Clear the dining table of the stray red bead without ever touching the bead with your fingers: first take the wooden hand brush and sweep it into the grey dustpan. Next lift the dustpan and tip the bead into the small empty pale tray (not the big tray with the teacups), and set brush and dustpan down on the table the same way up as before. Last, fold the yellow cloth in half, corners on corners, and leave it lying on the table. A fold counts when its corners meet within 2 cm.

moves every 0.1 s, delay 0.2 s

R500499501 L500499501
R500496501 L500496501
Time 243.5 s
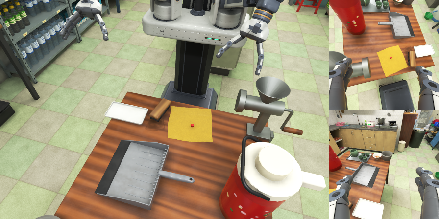C548 R429593426495544410400496504126t500425646i512574647m488574647e449574498 L567611409465585462415488551126t500575645i512426647m488426647e588568455

R500489501e500490500 L500489501e500490500
R500480501e500482500 L500481500e501481500
R501475501e500476500 L500475500e500477500
R501475501e500477500 L500476501e500477500
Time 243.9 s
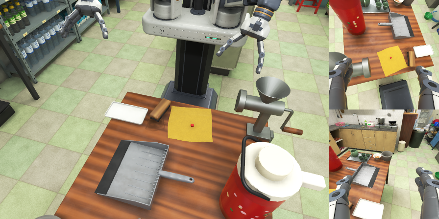C548 R429589426495544410400496504126t500425646i512574647m488574647e449570498 L567607409465585462415488551126t500575645i512426647m488426647e588564455

R500478500e500479500 L501478501e501479500
R500486500e500486500 L501486501e500486501
hold
hold
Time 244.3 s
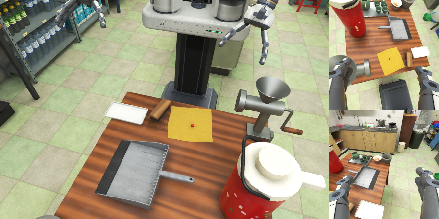C548 R429581426495544411400496504126t500425646i512574647m488574647e449562498 L567598409465585462415488551126t500575645i512426647m488426647e588556455

hold
hold
R500498501
R503506496497500499500t500507500i500493500m500493500
R509521484492500497500t500512500i500488500m500488500
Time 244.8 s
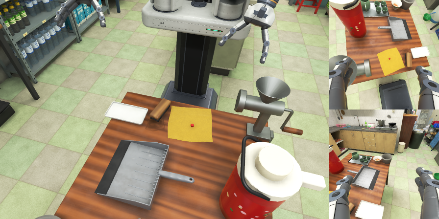C548 R429581426495544411400496504126t500425646i512574647m488574647e449562498 L567599409465586462415488551126t500575645i512426647m488426647e588556455

R514535473489500494500t500511500i500489500m500489500
R514539465489500493500t500509499i500490499m500490499
R513540464491501494500t500507500i500489500m500489500
R515541465493503494500t500506500i500489500m500489500
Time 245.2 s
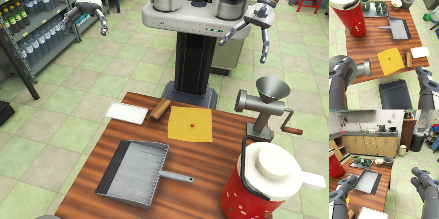C548 R433590418497534406400502504108t500437646i512562647m488562647e451576493 L567599409465585462415488551126t500575645i512426647m488426647e588556455

R518542468494505494500t500506500i500488500m500488500
R521543471495505494500t500507500i500489500m500489500
R524544475497506495500t500507500i500496500m500496500
R526544479499507496500t500508500i500496500m500496500
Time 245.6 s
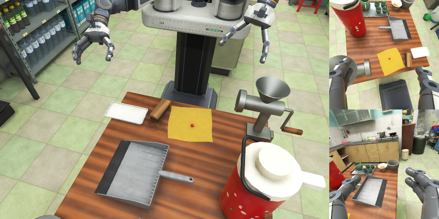C548 R440608403495525403401512508087t500444646i512549647m488549647e457594482 L567599409465585462415488551126t500575645i512426647m488426647e588556455

R529544484500507496500t500508500
R531544488501507496500t500504500i500493500m500493500
R533544492503508497500t500499500i500499500m500499500
R535543496505508498500t500502500
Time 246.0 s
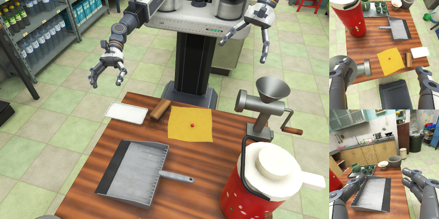C548 R450627394488524404403518517073t500453646i512544647m488544647e470609475 L567599409465586462415488551126t500575645i512426647m488426647e588556455

R536542500507508498500t500511499i500493499m500493499
R537540505508507499500t500502500i500501500m500501500
R538539511509507499500t500500499
R539537518511507499500t500496500
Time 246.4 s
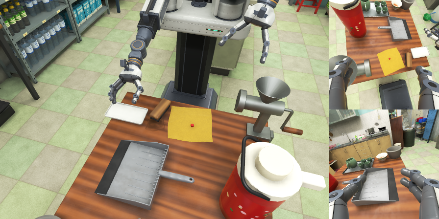C548 R465645393478531408406520529063t500459646i512539646m488539646e486619473 L567599409465586462415488551126t500575645i512426647m488426647e588556455

R540534523513507500500
R540529527513506500500
R539525532514505500500
R537521536515505500500
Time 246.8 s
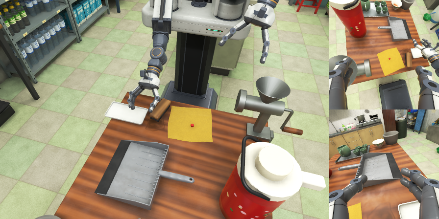C548 R481660400469545416410514541069t500456645i512542647m488542647e503623476 L567599409465586462415488551126t500575645i512426647m488426647e588556455

R535517539516504500500
R533513541517504500500
R527508535514503500500
R514503519508501499500
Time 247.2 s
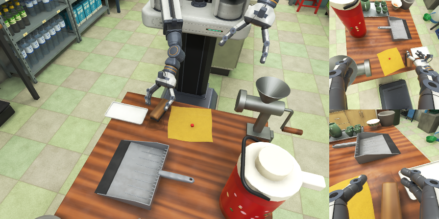C548 R496670416464561430413505549070t500456645i512543647m488543647e516622483 L567599409465585462415488551126t500575645i512426647m488426647e588556455

R503499506
R499498500
hold
hold
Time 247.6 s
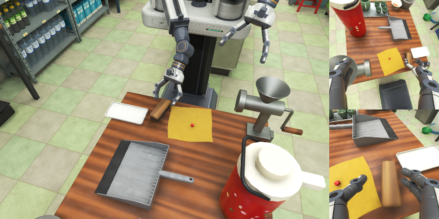C548 R501672423463568437414500551070t500456645i512543647m488543647e519620485 L567599409465585462415488551126t500575645i512426647m488426647e588556455

hold
R500497500 L499497501
hold
hold
L500499501
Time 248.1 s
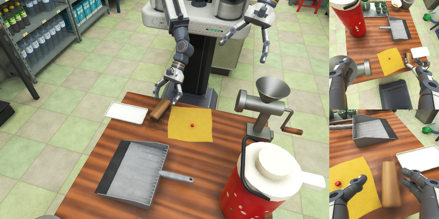C548 R501671423463568437414500551070t500456645i512543647m488543647e519620485 L567598409465585462415488551126t500575645i512426647m488426647e588555455

hold
R499500501t500502500i500498500m500498500
R497507502t500504500i500497500m500497500
R495516503t500502500i500499500m500499500
R495521504
R495522504
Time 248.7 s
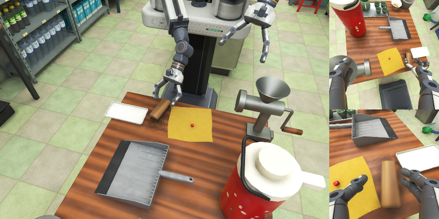C548 R500674423463568437414500551065t500458645i512541647m488541647e518622485 L567598409465585462415487551126t500575645i512426647m488426647e588555455

R494522504
R494521504
R497513503
R499504502
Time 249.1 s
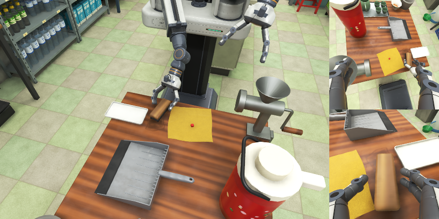C548 R498684425463568437414500551066t500458645i512541647m488541647e517630485 L567598409465585462415487551126t500575645i512426647m488426647e588555455

hold
R500499501t500503500i500497500m500497500
Rt500512500i500488500m500488500
hold
Rt500512500i500488500m500488500
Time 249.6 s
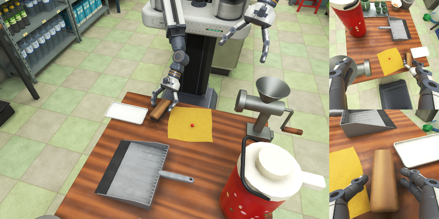C548 R498685425463568437414500551064t500459646i512540647m488540647e517631486 L567598409465585462415488551126t500575645i512426647m488426647e588555455

Rt500505500i500496500m500496500
Rt500511497i500491498m500492498
Rt500524492i500482495m500482495
Rt500533486i500474491m500474491
R500498500
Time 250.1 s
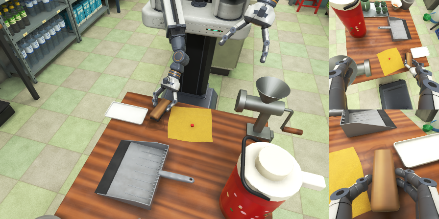C548 R498685425463568437414500551042t500470645i512530647m488530647e517631486 L567598409465585462415488551126t500575645i512426647m488426647e588555455

R500491500t500533486i500473491m500473491
R500483500
R500478500
R500478500
R500485500
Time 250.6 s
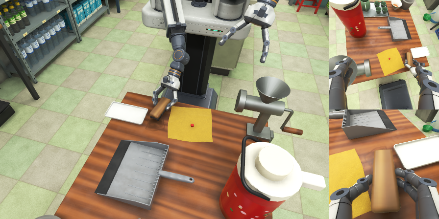C548 R498681425463568437414500551041t500471645i512530646m488529646e516627486 L567598409465585462415488551126t500575645i512426647m488426647e588555455

hold
hold
hold
hold
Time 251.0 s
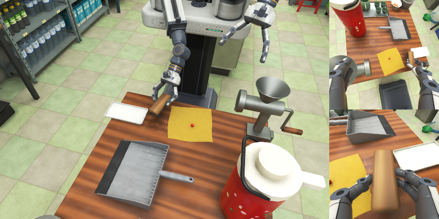C548 R498677425463568437414500551041t500471645i512530646m488529646e516624486 L567598409465585462415488551126t500575645i512426647m488426647e588555455

hold
R500499501
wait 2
R508500490494496502500
R516501479488491504500
R522501473486488503500
R523500474487487502500
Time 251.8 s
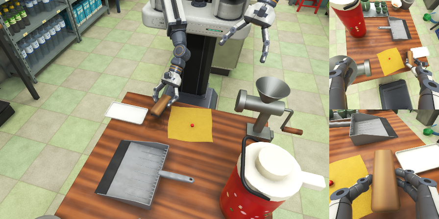C548 R501677420465562430411501546041t500471645i512530646m488529646e518627485 L567598409465585462415488551126t500575645i512426647m488426647e588555455

R524497475488485500500
R525496478489484499500
R527495481492483497500
R528496484494482497500
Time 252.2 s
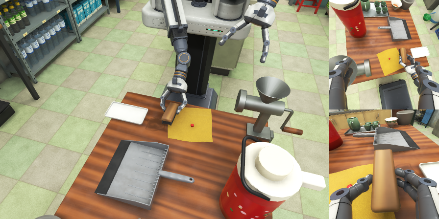C548 R511676409480548415404507526041t500471645i512530646m488529646e519634483 L567598409465585462415488551126t500575645i512426647m488426647e588555455

R529497488498481497500
R528499493501482498500
R522498498503486499500
R516498501503490500500
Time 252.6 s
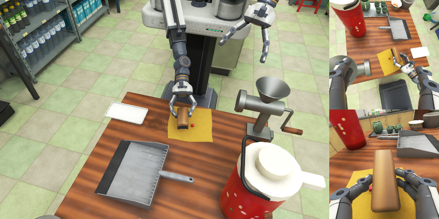C548 R524676404504545411401511501041t500471645i512530646m488529646e517635480 L567598409465585462415487551126t500575645i512426647m488426647e588555455

R513498502503492500500
R513499503504492501500
R515498507506492502500
R518496516509491505500
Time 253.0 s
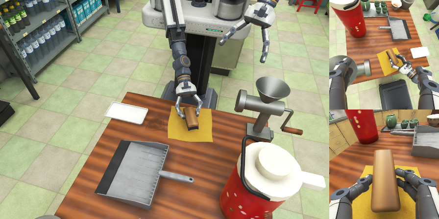C548 R530676404516549415401511488041t500471645i512530646m488529646e517634479 L567598409465585462415487551126t500575645i512426647m488426647e588555455

R522496520511491508500
R524500515512491511500
R521504507510493510500
R511503502505497506500
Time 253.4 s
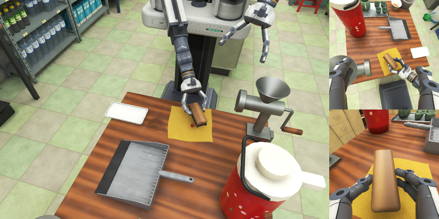C548 R539676411521563425403504476041t500471645i512530646m488529646e521627479 L567598409465585462415488551126t500575645i512426647m488426647e588555455

hold
R500498501
hold
R500501500500499500500
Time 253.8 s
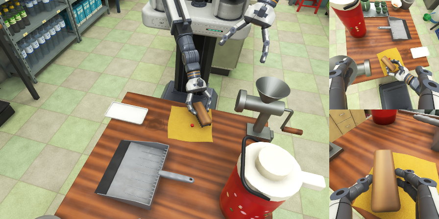C548 R542677411519567428404500474041t500471645i512530646m488529646e524626478 L567598409465585462415488551126t500575645i512426647m488426647e588555455

R500509500
R498514498
R491513496
R482508495501499500500
R474503494
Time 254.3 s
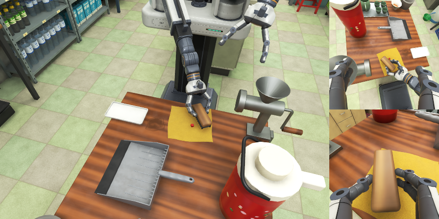C548 R542682410520567429404500473041t500471645i512530646m488529646e523630476 L567598409465585462415487551126t500575645i512426647m488426647e588555455

R469500492
R468499491
R468498491
R468498492
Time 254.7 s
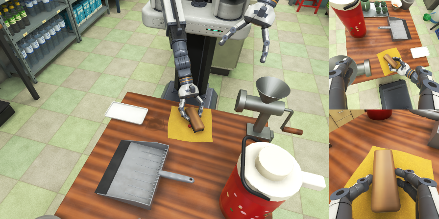C548 R531684407521568430404500472041t500471645i512530646m488529646e514631473 L567598409465585462415487551126t500575645i512426647m488426647e588555455

R468499492
R468499492
R468499492
R468499491
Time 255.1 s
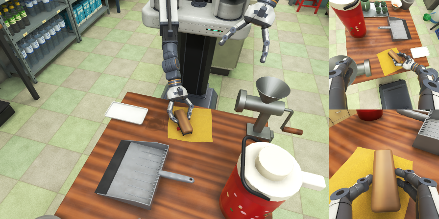C548 R517683403521568429404500472041t500471645i512530646m488529646e503631469 L567598409465585462415487551126t500575645i512426647m488426647e588555455

R469499491
R469498492
R471498493
R476499494
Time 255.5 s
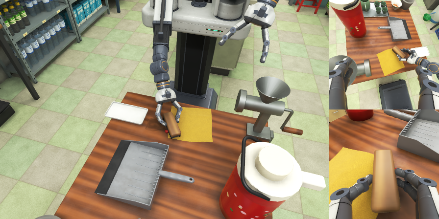C548 R504683399521568429404500472041t500471645i512530646m488529646e493632465 L567598409465585462415487551126t500575645i512426647m488426647e588555455

R483497495
R488493497
R494487499
R500479501
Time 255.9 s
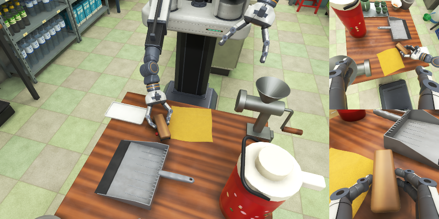C548 R495683397521568429404500472041t500471645i512530646m488529646e486631463 L567598409465585462415487551126t500575645i512426647m488426647e588555455

R504477502
R503485502
hold
hold
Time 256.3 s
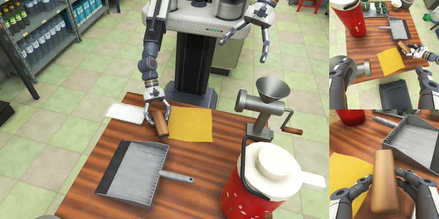C548 R495676397521568429404500472041t500471645i512530646m488529646e487625464 L567598409465585462415488551126t500575645i512426647m488426647e588555455

R496497503500503500500 L487513490499496499500t500497500i500503500m500503500
R491495505501506500500 L474527479499493498500t500489500i500511500m500511500
R488494506501508500500 L466534473498492497500t500488500i500512500m500512500
R487494506501508500500 L466534473497492496500t500489500i500511500m500511500
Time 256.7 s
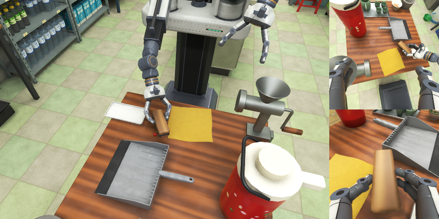C548 R494675398519568429403500475041t500471645i512530646m488529646e487624465 L563602406467586460413489548126t500573646i512428647m488428647e582559453

R488494507501508500500 L467534474496492496500t500492500i500511500m500511500
R488495507501508501500 L467534474496493497500t500494500i500511500m500511500
R488495507501508501500 L467534473495493498500t500495500i500511500m500511500
R488494507501508501500 L467534473494494498500t500494500i500511500m500511500
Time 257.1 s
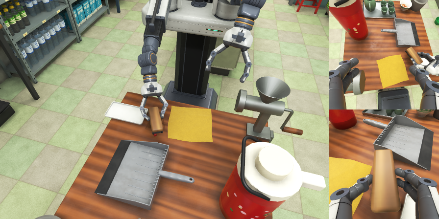C548 R489673400511569429401500486041t500471645i512530646m488529646e487622468 L550617395476586454408495538099t500560646i512443647m488443647e568571446

R488494507501508500500 L467534473492495498500t500493500i500511500m500511500
R488494507500508500500 L467534474492495498500t500492500i500511500m500511500
R488494507500508500500 L467535474492496499500t500492500i500511500m500511500
R489494507500508501500 L467535473491497500500t500491500i500512500m500512500
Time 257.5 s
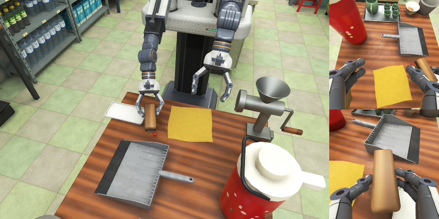C548 R483671403502570429400500497041t500471645i512530646m488529646e487620470 L536631383483582445405501531079t500552646i512456647m488456647e553584439

R489494506499508501500 L468534473491497501500t500491500i500512500m500512500
R488494506499507500500 L468534473491498502500t500491500i500505500m500505500
R488495507499507500500 L468534473491499502500t500489500i500505500m500505500
R488495507499508500500 L468535474490500503500t500488500
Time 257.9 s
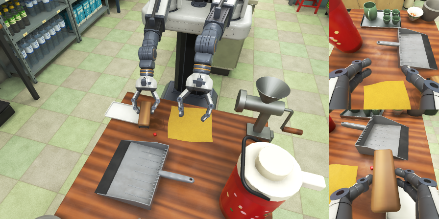C548 R479670405494570429400499507041t500471645i512530646m488529646e487619472 L525644373485576437404504527058t500543646i512468647m488468647e544595434

R488495507499508500500 L468535473490500504500t500497499i500505499m500505499
R488494507498508500500 L468535473491501505500t500488496i500512497m500512497
R488494507498508501500 L469535473491502505500t500496499i500503499m500503499
R489495507498507501500 L471532475492503505500t500488498i500506499m500506499
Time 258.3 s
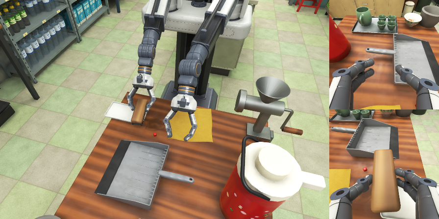C548 R473668408486569429402500519041t500471645i512530646m488529646e486618475 L509661360483565426403503526041t500532646i512473647m488473647e530617425

R493496504499504500500 L481520485495502504500t500501502i500494502m500494502
L493507495i500495501m500495501
hold
hold
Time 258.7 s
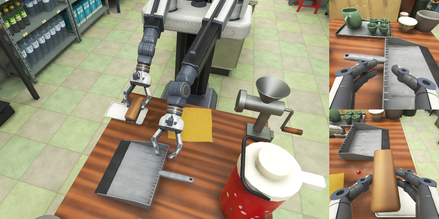C548 R469667409481568429404500527041t500471645i512530646m488529646e486617477 L499672351477558422404500528030t500524645i512477646m488477646e525628420

Lt500501500
hold
L501498500
L501497499
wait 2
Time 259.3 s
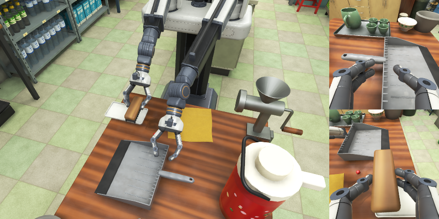C548 R469667409480568429404500527041t500471645i512530646m488529646e486617476 L500672351477558422404500528037t500528646i512473646m488473646e525628420

hold
L500508500t500498499i500501500m500501500
L500517498t500493498i500504499m500504499
L500522496t500498500i500501500m500501500
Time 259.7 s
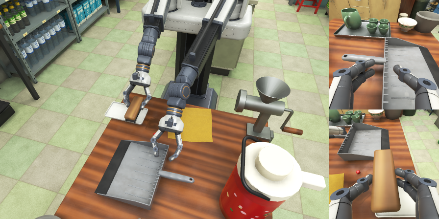C548 R469667409480568429404500527041t500471645i512530646m488529646e486617476 L500673351477558422404500528037t500527645i512473646m488473646e525629419

L500522496t500494499i500505499m500505499
L499522497t500503501i500500501m500500501
L499520497
L500512499
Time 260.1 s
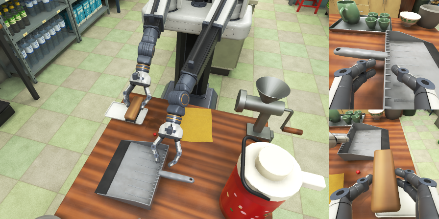C548 R469667409480568429404500527041t500471645i512530646m488529646e486617476 L499682349477558422404500528029t500523645i512477646m488477646e525638417

L500504500i500499500m500499500
hold
L500498501t500496500i500505500m500505500
Lt500495500
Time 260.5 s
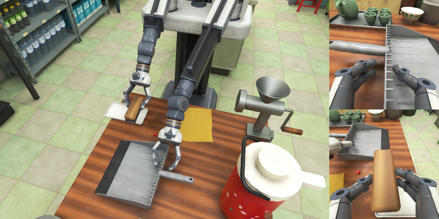C548 R469667409480568429404500527041t500471645i512530646m488529646e486617476 L499686348477558422404500528034t500526645i512475647m488475647e525641416

Li500505500m500505500
Lt500495500i500506500m500506500
Lt500495500i500506500m500506500
Lt500495500i500505500m500505500
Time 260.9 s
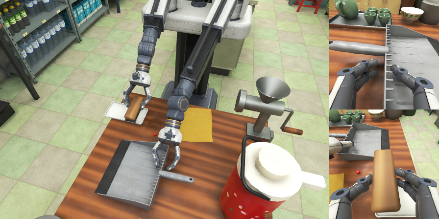C548 R469667409480568429404500527041t500471645i512530646m488529646e486617476 L499686348477558422404500528023t500521645i512481647m488481647e525641416

Lt500495500i500506500m500506500
Lt500495500i500506500m500506500
Lt500495500i500506500m500506500
Lt500495500i500506500m500506500
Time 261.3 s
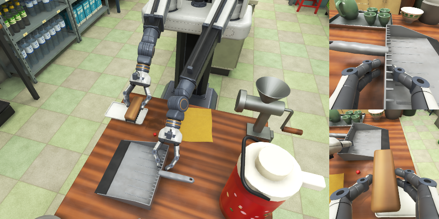C548 R469667409480568429404500527041t500471645i512530646m488529646e486617476 L499686348477558422404500528010t500515645i512487647m488487647e525641416

Lt500495500i500506500m500506500
Lt500495500i500505500m500505500
L501497501t500497498i500503498m500503498
L501491500499501503500t500486492i500511494m500511494
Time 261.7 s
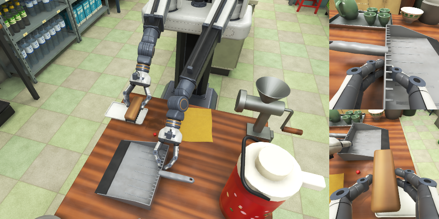C548 R469667409480568429404500527041t500471645i512530646m488529646e486617476 L499686348477558422404500528000t500511646i512493647m488493647e525641416

L501483500499502506500t500475484i500519488m500520488
R500498502 L501478501500503508500t500471481i500522487m500523487
L501477501500503508500t500472482i500520488
L501477501499503508500i500519490m500524487
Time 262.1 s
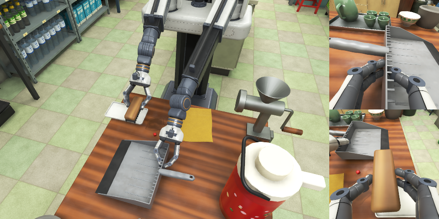C548 R469667409481568429404500527041t500471645i512530646m488529646e486617477 L499681348471556422405494531000t500509644i512496645m488494646e528637417

L501479501499502508500
L500486501500501506500
L500493501
hold
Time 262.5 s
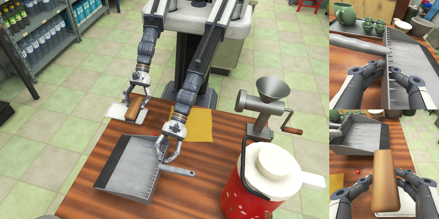C548 R469667410480568429404500527041t500471645i512530646m488529646e486617477 L499674348464553423407485534000t500509644i512497645m488494646e532633416

L500498501499500501500
hold
hold
hold
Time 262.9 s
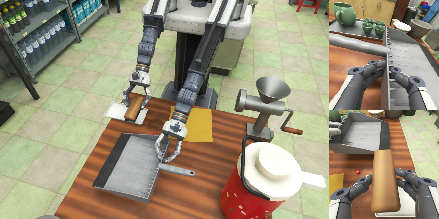C548 R469667410480568429404500527041t500471645i512530646m488529646e486617477 L499674348463552423407484534000t500509644i512497645m488494646e532633417

hold
L500497502
hold
hold
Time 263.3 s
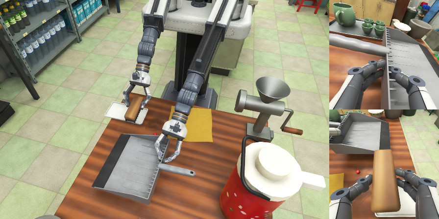C548 R469667410480568429404500527041t500471645i512530646m488529646e486617477 L499674348463552423407484534000t500509644i512497645m488494646e532633417

hold
L516499513
L532500524500499501500t500471481i500517490m500524486
L542500530
R501499499 L541500529500498500500
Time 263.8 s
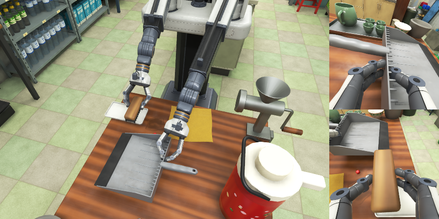C548 R469667410481568429404500527041t500471645i512530646m488529646e486617477 L506674353464552423407484533000t500509644i512497645m488493646e537633421

R505504489 L541501528
R509508479 L540501528500498500500
R511510473 L541501528
R511510472 L540500529500499500500
